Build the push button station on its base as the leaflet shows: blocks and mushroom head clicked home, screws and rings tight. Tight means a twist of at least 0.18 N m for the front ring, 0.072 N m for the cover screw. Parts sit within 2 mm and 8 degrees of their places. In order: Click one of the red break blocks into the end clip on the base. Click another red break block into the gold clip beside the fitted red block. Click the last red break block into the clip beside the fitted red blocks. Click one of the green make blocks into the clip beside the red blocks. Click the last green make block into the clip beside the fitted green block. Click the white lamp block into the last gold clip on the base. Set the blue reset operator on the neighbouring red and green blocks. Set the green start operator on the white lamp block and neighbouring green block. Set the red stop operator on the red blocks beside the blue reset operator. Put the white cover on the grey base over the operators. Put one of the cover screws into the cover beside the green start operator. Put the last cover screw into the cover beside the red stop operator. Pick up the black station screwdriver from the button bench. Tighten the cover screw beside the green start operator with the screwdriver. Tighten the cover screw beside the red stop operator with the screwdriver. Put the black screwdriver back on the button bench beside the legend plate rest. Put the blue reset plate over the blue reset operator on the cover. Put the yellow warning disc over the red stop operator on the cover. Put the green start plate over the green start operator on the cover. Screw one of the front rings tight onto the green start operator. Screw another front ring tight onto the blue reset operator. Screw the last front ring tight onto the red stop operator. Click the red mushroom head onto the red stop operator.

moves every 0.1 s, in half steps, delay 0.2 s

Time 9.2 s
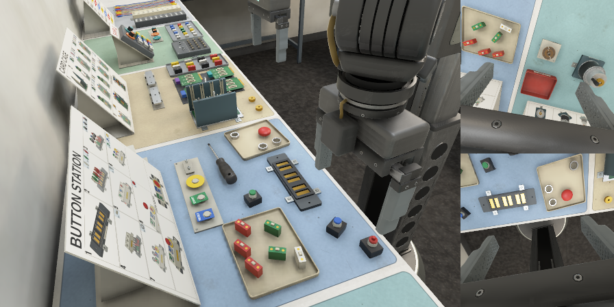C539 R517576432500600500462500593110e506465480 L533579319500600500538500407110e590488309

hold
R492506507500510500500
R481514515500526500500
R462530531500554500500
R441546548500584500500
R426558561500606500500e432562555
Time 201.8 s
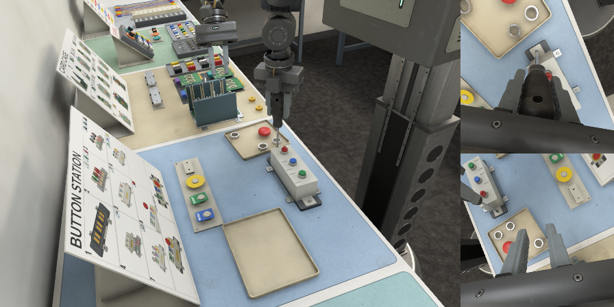C539 R486599455503583444400500493024e482532554 L523618429500600499585499447033e524510380

L500504498500616500500
L500504498500578500500
hold
hold
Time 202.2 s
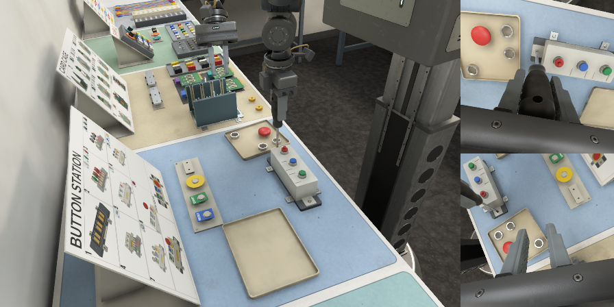C539 R486599455503583444400500493024e482531554 L523618428500600500517500401033e524508382

L500504500500502500500
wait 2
L500500500500496500500
L500496500500486500500
L500494500500448500500
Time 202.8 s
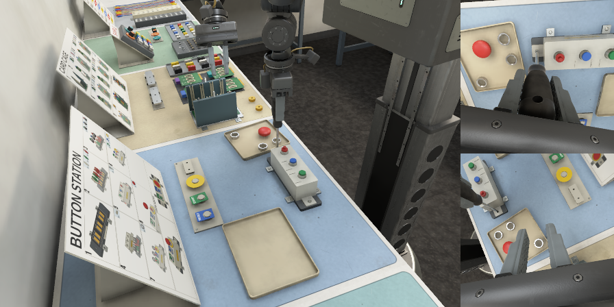C539 R486599455503583444400500493024e482531554 L523618428500600500503500400033e524508382

L500496502500408502500
L500498502500384502500
L500500502500380500500e497514490
L500500500500380500500
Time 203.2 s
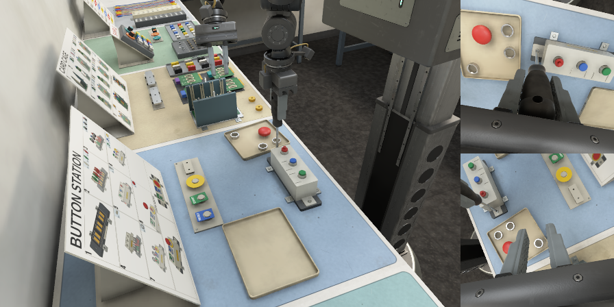C539 R486599455503583444400500493024e482531554 L523617428500600500537500407033e524509381

L500500500500380500500
L498498500500380500500
L498500500500378500500
L498500500500380502500
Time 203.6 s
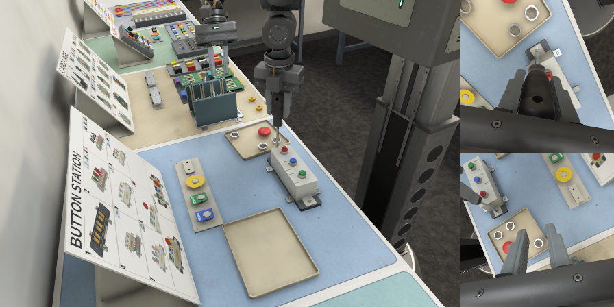C539 R486599455503583444400500493024e482532554 L523617429500600499590500456033e523513378

L500500500500380502500
L500498500500382500500e497518490
L500500500500382500500
L500500498500380500500e500514494
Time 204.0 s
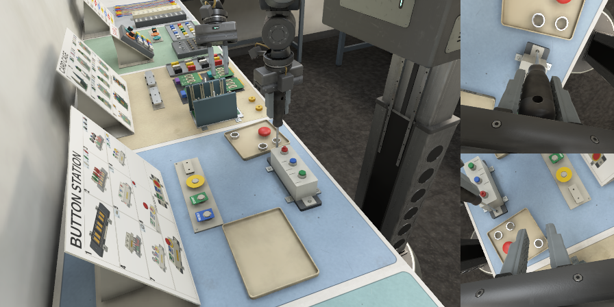C539 R486599455503583444400500493024e482532554 L522617429500600500587501549033e523518376

L500502498500380500500
L500498498500378500500
L500498498500380500500
L500500498500380500500e500506498
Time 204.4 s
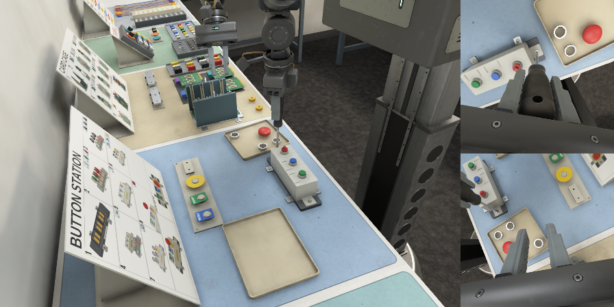C539 R486599455503583445400500493024e482532554 L522617428500600500521500598033e522521374

L502500498500380500500e500490502
L502498498500380500500
L502500500500380500500e500506498
L502500500500380500500e500494502
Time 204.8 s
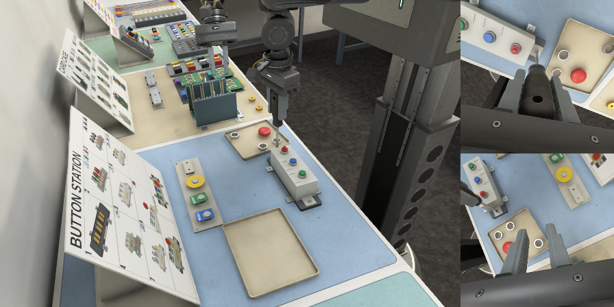C539 R486599455503583445400500493024e482532554 L522617428500600500441500581033e522523373

L502500498500388500500e500490500
L502502500500426500500
L502508500500478500500
L500506500500542500500
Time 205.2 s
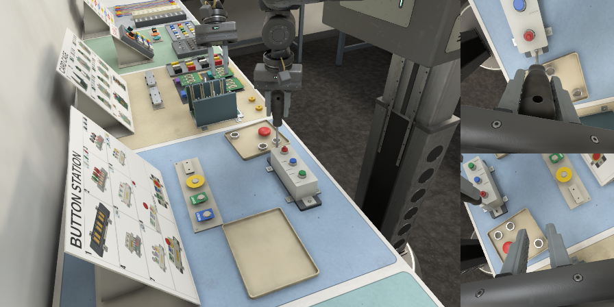C539 R486599455503583444400500493024e482531554 L522617428500600500401500511033e522522373

L498504500500590500500
L498504500500616500500
L498504500500624500500
L498504502500624500500
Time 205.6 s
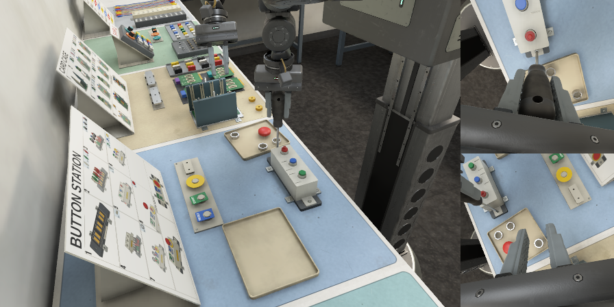C539 R486599455503583444400500493024e482531554 L522618428500600500404500527033e522522374

L498504502500624500500
L500504502500624500500
L500504500502622502500
L500504500502624502500
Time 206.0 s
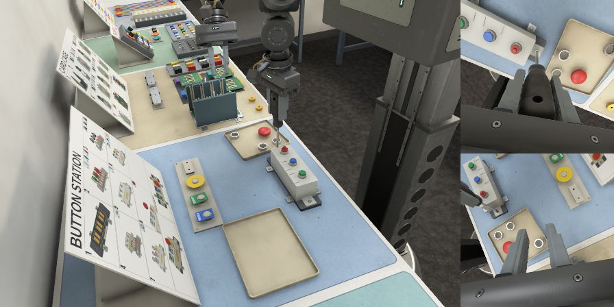C539 R486599455503583444400500493024e482531554 L522618428500600499458501591033e522519376

L500504502500624500500e503478514
L500504502500626500500
L502504502500624500500
L502504500500624502500
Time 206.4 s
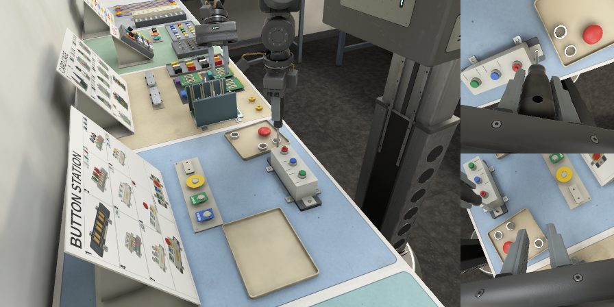C539 R486599455503583445400500493024e482531554 L522618429500600500540500591033e523515377

L502504500500622502500
L500504500502624500500e500498502
L500504500500622500500
L500504498500622500500
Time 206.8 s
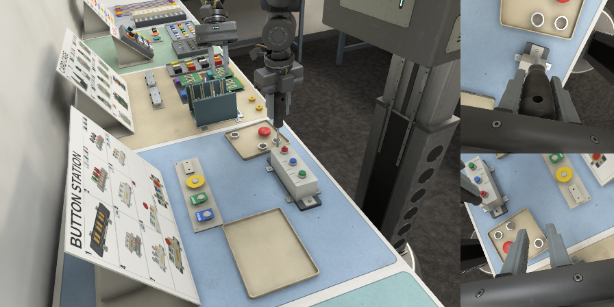C539 R486599455503583444400500493024e482532554 L523618429500600500596500529033e523511380

L500504498500624500500e500498500
L500504498500624500500e497510492
L500504498500624500500e497512492
L500504498500622500500
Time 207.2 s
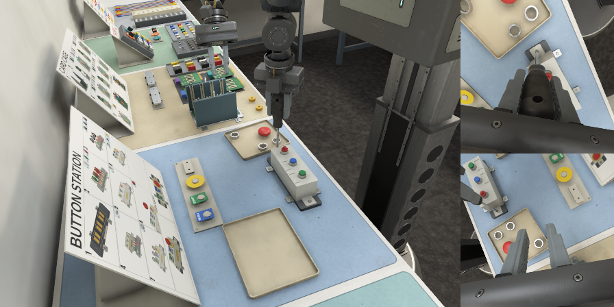C539 R486599455503583444400500493024e482531554 L523618429500600500585500447033e524510381

L500504498500616500500
L500504498500576500500
L500504500500532500500
hold
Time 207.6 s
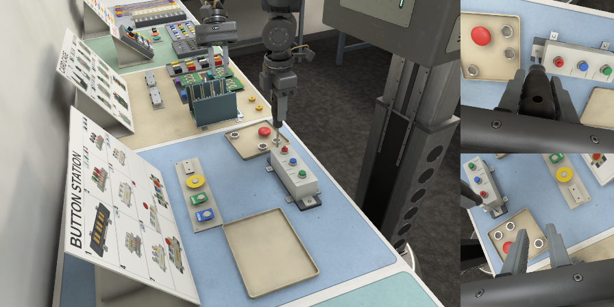C539 R486599455503583445400500493024e482532554 L523618428500600500517500401033e524510381

hold
L500500500500496500500
L500496500500484500500
L500494500500446500500
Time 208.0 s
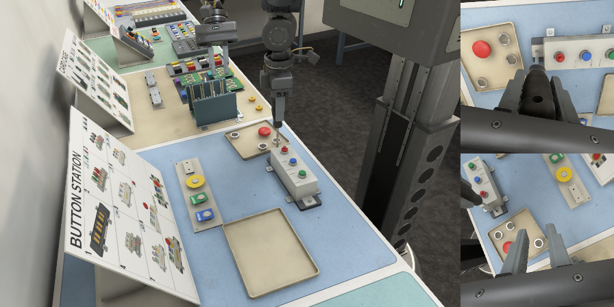C539 R486599455503583444400500493024e482532554 L523618428500600500503500400033e524509381

L500496500500408500500
L500498502500386502500
L500500502500380502500
L500500502500380500500
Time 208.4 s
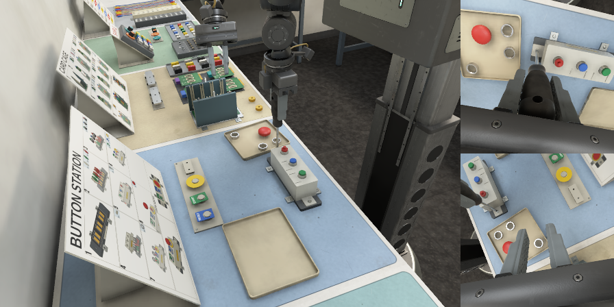C539 R486599455503583444400500493024e482532554 L523617428500600500538499407033e524510380

L500500500502380500500
L498500500500380500500
L500500500500380500500e497516492
L498498500500380500500
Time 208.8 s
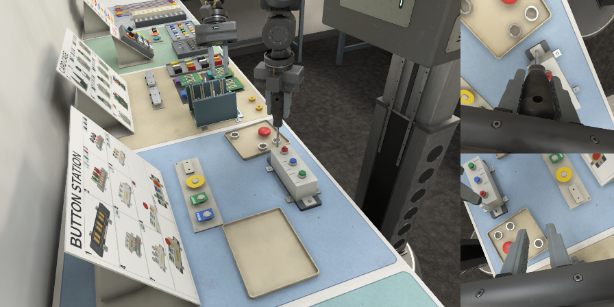C539 R486599455503583444400500493024e482532554 L523617429500600500594500466033e523515377

L500500500500380500500
L500500500500378500500
L500500498500380500500
L498500498500382500500
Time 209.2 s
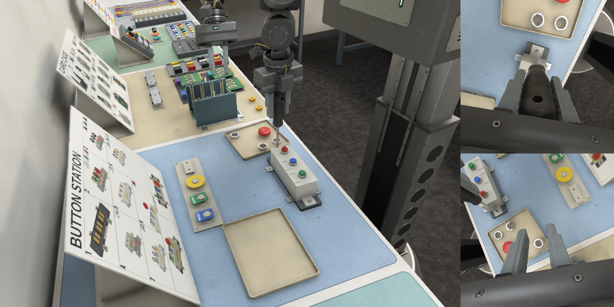C539 R486599455503583444400500493024e482531554 L522617429500600500588500548033e522519375

L500500498500380500500e500514496
L500498498498380500500e500500504
L500498500500380500500e500488502
L500500500500380500500
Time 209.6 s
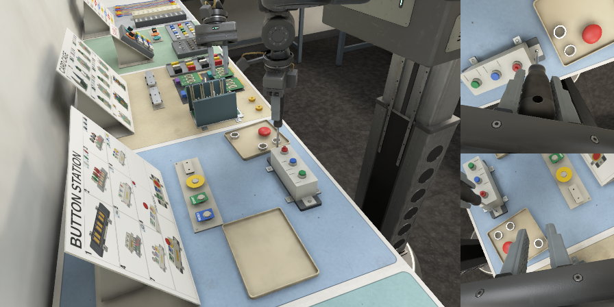C539 R486599455503583445400500493024e482531554 L522617428500600500521500598033e522524373

L500500498500380500500
L502500498500380500500e500498498
L502498498500380500500e500486500
L502500498500378500500
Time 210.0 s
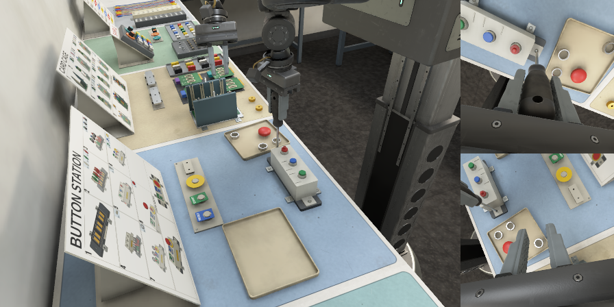C539 R486599455503583444400500494024e482531554 L522617428500600500450500586033e522524373

L502500500500386500500
L502504500500428500500
L500508500500472500500
hold
